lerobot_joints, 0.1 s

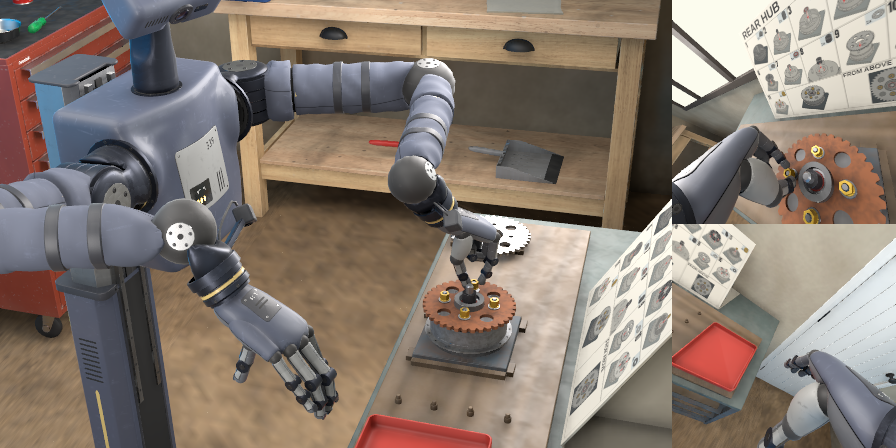R joints 5 107 4 118 -90 57 -146, 469 -397 1106, 0 0 -100, 100 0 0, 96, tips 15 -12 123, 21 106 124, 4 106 125, -13 107 122, -28 104 102. L joints 92 26 -97 104 59 -104 121, 543 119 973, 0 0 -100, -70 -71 0, 4, tips 15 -33 124, 16 -59 126, 6 -45 63, -10 -42 56, -22 -42 51. Torso joints 694. Base. Camera 939 -1207 1826, -38 79 -48, 91 42 -4
{"right_j1.pos": 5.1, "right_j2.pos": 107.4, "right_j3.pos": 3.8, "right_j4.pos": 118.1, "right_j5.pos": -89.9, "right_j6.pos": 57.5, "right_j7.pos": -146.5, "right_grip.pos": 100, "right_thumb_x.pos": 14.9, "right_thumb_y.pos": -12.0, "right_thumb_z.pos": 123.1, "right_index_x.pos": 21.1, "right_index_y.pos": 105.6, "right_index_z.pos": 124.2, "right_middle_x.pos": 3.9, "right_middle_y.pos": 106.3, "right_middle_z.pos": 125.3, "right_ring_x.pos": -12.6, "right_ring_y.pos": 106.7, "right_ring_z.pos": 121.6, "right_little_x.pos": -28.2, "right_little_y.pos": 104.4, "right_little_z.pos": 102.2, "left_j1.pos": 91.8, "left_j2.pos": 26.0, "left_j3.pos": -96.9, "left_j4.pos": 104.4, "left_j5.pos": 58.7, "left_j6.pos": -104.1, "left_j7.pos": 121.5, "left_grip.pos": 4, "left_thumb_x.pos": 14.7, "left_thumb_y.pos": -32.9, "left_thumb_z.pos": 123.9, "left_index_x.pos": 15.8, "left_index_y.pos": -59.2, "left_index_z.pos": 125.6, "left_middle_x.pos": 6.4, "left_middle_y.pos": -45.2, "left_middle_z.pos": 63.0, "left_ring_x.pos": -9.9, "left_ring_y.pos": -41.7, "left_ring_z.pos": 56.1, "left_little_x.pos": -21.9, "left_little_y.pos": -41.6, "left_little_z.pos": 50.6, "t1.pos": 694.3, "forward.pos": 0.0, "left.pos": 0.0, "turn_left.pos": 0.0}

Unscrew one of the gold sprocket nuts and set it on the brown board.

{"right_j1.pos": 4.9, "right_j2.pos": 107.7, "right_j3.pos": 4.1, "right_j4.pos": 118.1, "right_j5.pos": -89.6, "right_j6.pos": 57.5, "right_j7.pos": -146.3, "right_grip.pos": 100, "right_thumb_x.pos": 14.9, "right_thumb_y.pos": -12.0, "right_thumb_z.pos": 123.1, "right_index_x.pos": 21.1, "right_index_y.pos": 105.6, "right_index_z.pos": 124.3, "right_middle_x.pos": 3.9, "right_middle_y.pos": 106.3, "right_middle_z.pos": 125.3, "right_ring_x.pos": -12.6, "right_ring_y.pos": 106.7, "right_ring_z.pos": 121.6, "right_little_x.pos": -28.2, "right_little_y.pos": 104.3, "right_little_z.pos": 102.2, "left_j1.pos": 93.3, "left_j2.pos": 31.9, "left_j3.pos": -98.4, "left_j4.pos": 110.6, "left_j5.pos": 54.6, "left_j6.pos": -93.6, "left_j7.pos": 107.1, "left_grip.pos": 8, "left_thumb_x.pos": 14.8, "left_thumb_y.pos": -30.8, "left_thumb_z.pos": 123.8, "left_index_x.pos": 14.8, "left_index_y.pos": -62.2, "left_index_z.pos": 125.6, "left_middle_x.pos": 6.3, "left_middle_y.pos": -45.2, "left_middle_z.pos": 63.0, "left_ring_x.pos": -10.0, "left_ring_y.pos": -41.3, "left_ring_z.pos": 56.0, "left_little_x.pos": -21.6, "left_little_y.pos": -41.6, "left_little_z.pos": 50.5, "t1.pos": 693.0, "forward.pos": 0.0, "left.pos": 0.0, "turn_left.pos": 0.0}
